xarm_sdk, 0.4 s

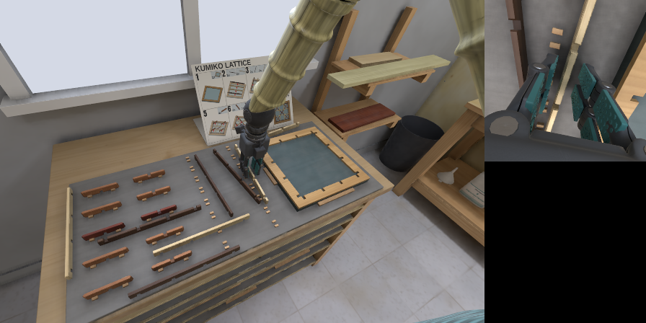R 665 -224 40, 0 0 -100, -20 -98 0, 30. Base. Camera 268 131 621, 54 -43 -72, -55 -83 8
arm.set_servo_cartesian([664.8, -224.1, 39.6, -179.9, 0.1, -11.5])
arm.set_gripper_position(228)
base.move(0.0, 0.0, 0.0)

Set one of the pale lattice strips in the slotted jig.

arm.set_servo_cartesian([664.6, -224.4, 39.4, -180.0, 0.1, -11.5])
arm.set_gripper_position(0)
base.move(0.1, 0.0, 0.0)
